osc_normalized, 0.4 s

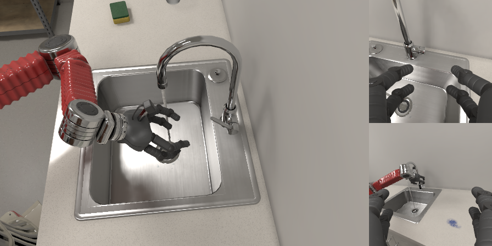R 385 18 1244, 31 95 -7, 94 -31 -12, 126, tips 18 -74 147, 18 74 147, -18 74 147, -18 -74 147. L 453 621 1089, 42 67 -61, 85 -53 -1, 59, tips 18 40 147, 18 -35 147, -18 -35 147, -18 35 147. Camera 733 347 1754, -36 40 -85, 77 64 -2

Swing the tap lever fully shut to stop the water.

[0.000, 0.001, -0.002, 0.000, 0.000, 0.000, -1.00, 0.000, 0.000, 0.000, 0.000, 0.000, 0.000, 0.000, 0.000, 0.000, 0.000, 0.000, 0.000, -0.015, 0.191, -0.269, -0.040, 0.011, 0.290, 0.29, 0.000, -0.039, 0.000, 0.000, 0.036, 0.000, 0.000, 0.036, 0.000, 0.000, -0.036, 0.000]
